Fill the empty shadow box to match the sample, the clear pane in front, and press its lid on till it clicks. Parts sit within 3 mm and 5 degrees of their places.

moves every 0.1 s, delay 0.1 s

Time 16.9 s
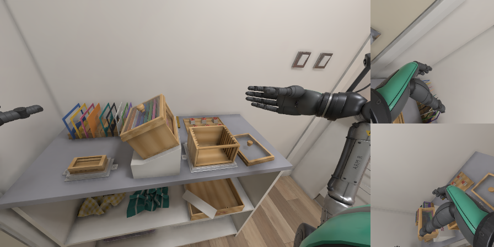C533 R556531344401497515513532594096t515488623i521606624m504606625r487607622l472604602e585598273 L413538314516497599599497484096t515512623i521394624m504394625r487393622l472396602e418603207 E477525

hold
R500498499 L500498500e505501501
R500494499e507493494 L500493499e515501504
R500488499e512487490 L500488498e522498506
R501484499e511481490 L501483498e525492505
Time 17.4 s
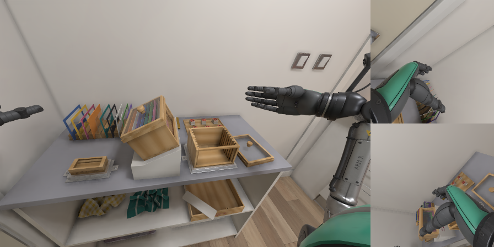C533 R556530345401497514513532594096t515488623i521606624m504606625r487607622l472604602e586598273 L412538314516497599599497483096t515512623i521394624m504394625r487393622l472396602e421605208 E477525

R501480499e509477490 L501479499501500500500e525486504
R501476499501500500500e510474490 L500476499e523482505
R500473499e511472493 L499474500e521481509
R500475500e509474495 L499475500e518480508
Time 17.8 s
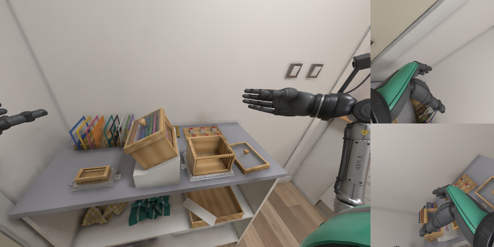C531 R554530349401497514512531594096t515488623i521606624m504606625r487607622l472604602e589598273 L411538318516496599599497483096t515512623i521394624m504394625r487393622l472396602e429609215 E477525

R500479500e506476494 L500478500e515480504
R500480500e505477493 L500481500e514480501
R500481500e504478494 L500482500e513480499
R500481500e504478494 L500481500e512479500
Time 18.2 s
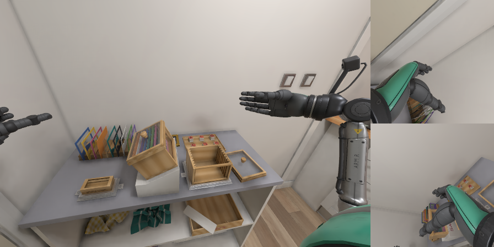C529 R552531352401497514512531594096t515488623i521606624m504606625r487607622l472604602e591598275 L409538321516496599599497483096t515512623i521394624m504394625r487393622l472396602e434611221 E477525

R500479500e505477495 L499479500e512479502
R500480500e504477495 L499480500e511479501
R500480501e504477495 L500480500e511479501
R500480500e504477495 L500480500e511479501
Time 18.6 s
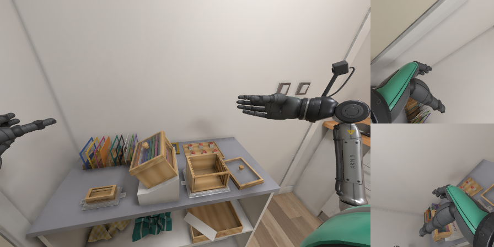C527 R551532355401497514512531594096t515488623i521606624m504606625r487607622l472604602e592598276 L407540324516496599599497483096t515512623i521394624m504394625r487393622l472396602e438611224 E477525

R499480500e504477496 L500480500500499500500e511478501
R499480500499500500500e504477496 L500480500e511478502
R500481501e504477496 L500481500e510478501
R500481501e503478496 L500481501e510478501
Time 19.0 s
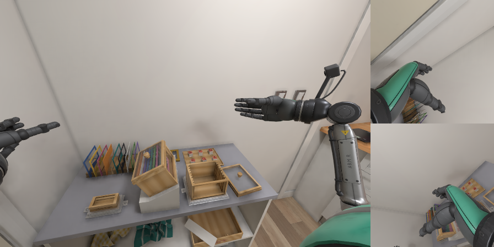C526 R549533358401497514512532594096t515488623i521606624m504606625r487607622l472604602e593597277 L406540327516496599599497484096t515512623i521394624m504394625r487393622l472396602e442612228 E477525

R500479500e504477496 L499480501e510478503
R500479500e504477496 L499480500e510478503
R500480500e504478496 L500481500e510478502
R500481500e503478496 L500481500e511478502
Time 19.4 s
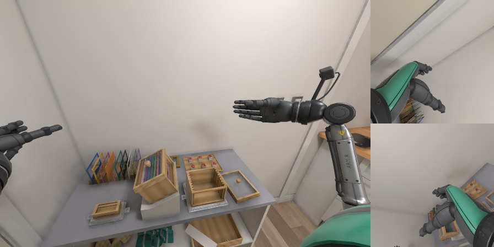C525 R549534360401497514512532594096t515488623i521606624m504606625r487607622l472604602e594597277 L405541329516496599599497484096t515512623i521394624m504394625r487393622l472396602e445612230 E477525

R500482500e503478495 L500481500499500500500e511478502
R499481500e504477495 L500481500e513477503
R499482500e504478495 L499482500e514477502
R500486500e502480493 L499486500e515479499
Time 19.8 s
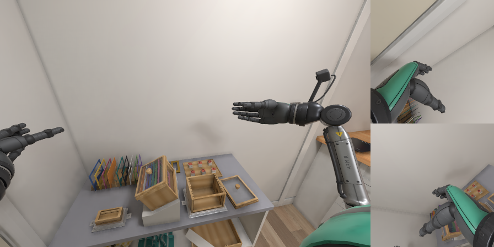C525 R548535361401497514512532594096t515488623i521606624m504606625r487607622l472604602e595596276 L405542330516497599599497484096t515512623i521394624m504394625r487393622l472396602e450612233 E477525

R500491500e503486494 L500491500e515485500
R500495500e503492497 L500496500e513492503
Re503498499
hold
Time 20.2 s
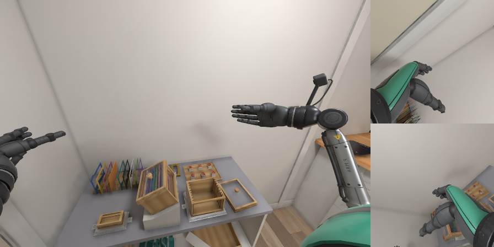C524 R548537361401497514512532594096t515488623i521606624m504606625r487607622l472604602e596595274 L405545330516497599599497484096t515512623i521394624m504394625r487393622l472396602e456610233 E477525

hold
hold
hold
E510503
E533510
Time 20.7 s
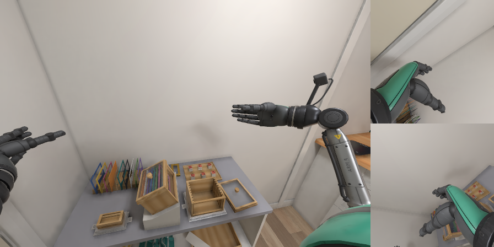C524 R548537361401497514512532594096t515488623i521606624m504606625r487607622l472604602e596595274 L405545330516497599599497484096t515512623i521394624m504394625r487393622l472396602e456610233 E477525

E564520
E597531
E623539
E641545
